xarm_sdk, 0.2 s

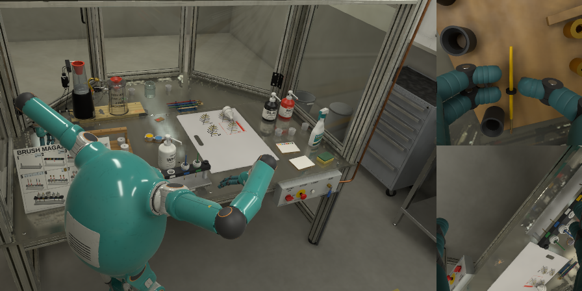R 243 -380 343, 4 41 -91, -20 90 39, 126, tips 0 -75 146, 12 74 147, -12 74 147. L 147 722 85, 13 -12 -98, -82 -56 -4, 15, tips 0 17 129, 12 -15 131, -12 -15 130. Base. Camera -732 -820 1334, 71 40 -58, 56 -82 11
right.set_servo_cartesian([243.4, -380.2, 342.8, 156.7, 6.9, -170.4])
right.set_gripper_position(850)
right.move_thumb(0.0, -74.9, 145.6)
right.move_index(11.5, 73.7, 146.7)
right.move_middle(-11.5, 73.7, 146.7)
left.set_servo_cartesian([147.4, 722.3, 84.5, -177.9, -9.9, -56.0])
left.set_gripper_position(101)
left.move_thumb(0.0, 16.9, 129.5)
left.move_index(11.5, -15.1, 130.6)
left.move_middle(-11.5, -15.1, 130.2)
base.move(0.0, 0.0, 0.0)

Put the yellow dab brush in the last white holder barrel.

right.set_servo_cartesian([243.7, -380.3, 342.6, 156.7, 6.9, -170.4])
right.move_index(11.5, 73.6, 146.8)
right.move_middle(-11.5, 73.6, 146.8)
left.set_servo_cartesian([137.5, 735.2, 81.1, -176.7, -7.3, -53.2])
left.set_gripper_position(99)
left.move_index(11.5, -15.3, 130.5)
left.move_middle(-11.5, -14.9, 130.2)
base.move(0.0, 0.1, 0.0)
